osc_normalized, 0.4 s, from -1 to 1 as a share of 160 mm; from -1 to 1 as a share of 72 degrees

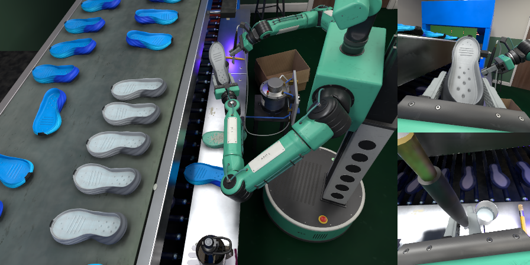R 602 -284 902, 73 29 -61, 39 -92 2, 15. L 563 -25 959, 54 -84 7, -83 -55 -7, 69. Base. Camera 151 981 1920, 32 -53 -78, -92 -38 -11

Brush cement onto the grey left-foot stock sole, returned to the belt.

[0.000, 0.000, 0.000, 0.000, 0.000, 0.000, 0.99, 0.109, -0.090, -0.697, 0.198, 0.113, -0.139, -0.17, 0.000, 0.000, 0.000]
